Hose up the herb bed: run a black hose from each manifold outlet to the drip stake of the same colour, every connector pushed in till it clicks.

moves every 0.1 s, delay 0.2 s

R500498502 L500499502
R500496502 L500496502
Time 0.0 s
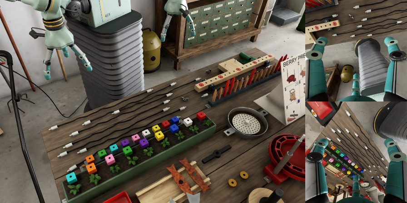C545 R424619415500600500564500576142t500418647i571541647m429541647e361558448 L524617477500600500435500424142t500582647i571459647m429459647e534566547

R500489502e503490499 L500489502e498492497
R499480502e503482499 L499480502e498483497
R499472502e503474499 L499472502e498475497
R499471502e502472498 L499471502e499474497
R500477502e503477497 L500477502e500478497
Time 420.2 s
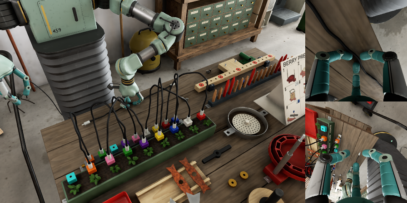C545 R389627382520598493464514592037t500474647i523514647m477513647e309582387 L472702448500600500454500589021t500519632i516491632m484491632e524621489

Lt500496500i496502500m504502500
Lt500496500i496502500m504502500
Lt500496500i496503500m504502500
Lt500496500i496503500m504503500
Lt500500499i496503500m505503500
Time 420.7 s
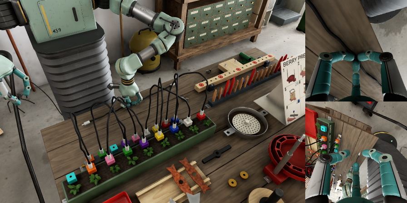C545 R389627382520598493464513592037t500474647i523514647m477513647e309582387 L472701448500600500454500589008t500512633i511493633m489494633e524621489

Lt500500499i495503499m501501499
Li495503499
Li495503499
Li496503500
Li500501500
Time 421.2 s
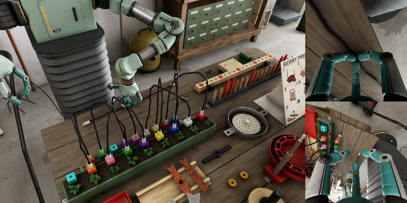C545 R389627382520598493464513593037t500474647i523514647m477513647e309582387 L472702447500600500454500589006t500513633i507495633m490494633e524621489

Lt500497498i497503497m504502497
Lt500494497i494504495m507504495
Lt500493496i491506493m509506494
hold
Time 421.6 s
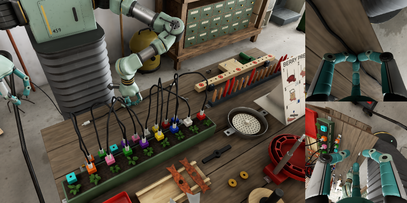C545 R389627382520598493464513592037t500474647i523514647m477513647e309582387 L472702448500600500454500589004t500513632i506496632m491494632e524621489

hold
hold
Lt500493496
R501499502
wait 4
R501498501500497500500 L501497502
R501498501500494500500 L501493501
R501498501500490501500 L500485501
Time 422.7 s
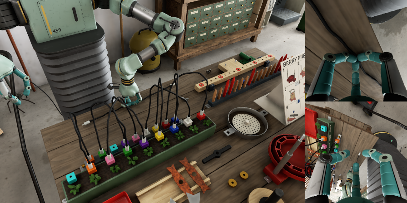C545 R389627382520598493464513592037t500474647i523514647m477513647e309582387 L472702448500600500454500589002t500512632i505496632m494495631e524621489

R500499501500487501500 L499476499m506505495
R499499501500485502500 L496464497
R499499501500484502500 L494453494e503476491
R500498501500484502500 L492445491
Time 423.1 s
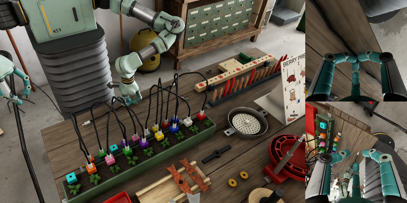C545 R390627382519598495455513588037t500474647i523514647m477513647e309582386 L472698448500600500454500589002t500512632i505496632m494495631e525617489

R500498501500484502500 L491440490
R501498501500485502500 L490438489
R500499501500487501500 L490437489
R500499502500490501500 L490437490
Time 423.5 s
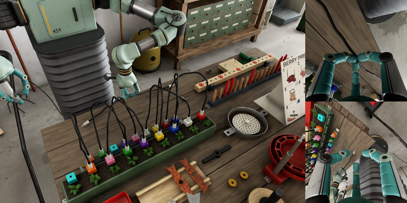C545 R390627382518598499440512579037t500474647i523514647m477513647e310581386 L470681445500600500454500589001t500512632i505496632m494495631e525607485

L490437489
L489438489
R500498501500497500500 L488439487500500501500
R501499501500494501500 L484443483499499502500e489469483
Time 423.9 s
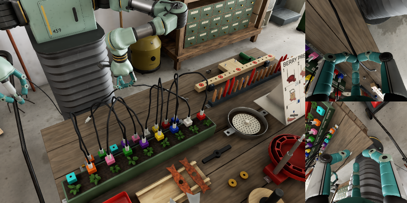C545 R390627382517599501432511572037t500474647i523514647m477513647e310581386 L467662441500600500454500589001t500512632i505496632m494495631e524595480

R501499501501489501500 L480448476498497503500e487475480
R501499501501485502500 L475453471498496505500
R500499501501482502500 L473455467497495506500
R500500501500483502500 L471457465497495506500
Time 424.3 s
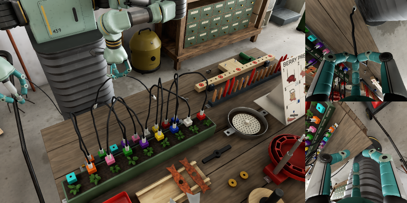C545 R390627382516599502428510569037t500474647i523514647m477513647e311581386 L463646436499600499453500588001t500512632i505496632m494495631e522587476

R499501502500485502500 L470458465496495506500
R499502502500488501500 L470458465496495507500
R499503502500489501500 L470458465496495507500
R500503502500490501500 L471457464496495507500
